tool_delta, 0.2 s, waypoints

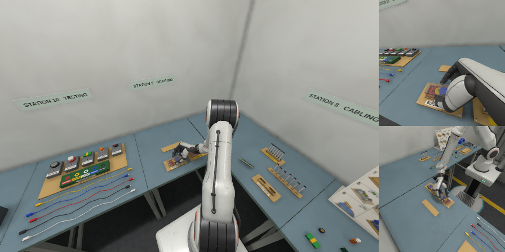R -102 793 561, -61 73 -31, -46 -1 89, 24, tips 21 36 176, 21 100 177, 9 62 94, -14 59 84, -30 58 76. Camera 837, 0 64 76, 100 0 0

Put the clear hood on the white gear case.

R500500500500500500499t500499500i500499500m500500500r500500500l500500500
